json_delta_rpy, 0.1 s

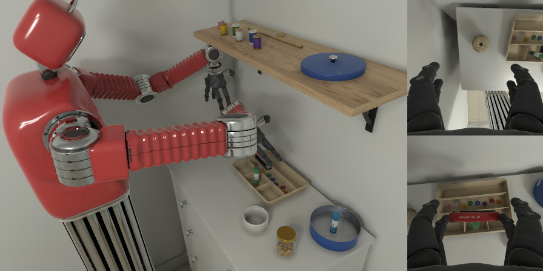R 638 -33 159, 49 -4 -87, -8 -100 1, 126, tips 18 -74 147, 18 74 146, -18 57 151, -18 -61 150. L 598 263 253, 0 0 -100, 0 -100 0, 126, tips 18 74 147, 18 -74 147, -18 -74 147, -18 74 147. Camera 59 -841 902, 32 77 -55, 89 -44 -10

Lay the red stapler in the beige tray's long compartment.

{"right": {"position": {"x": 21.5, "y": -5.0, "z": -6.7}, "rotation": {"roll": 0.4, "pitch": -0.2, "yaw": 0.8}}}
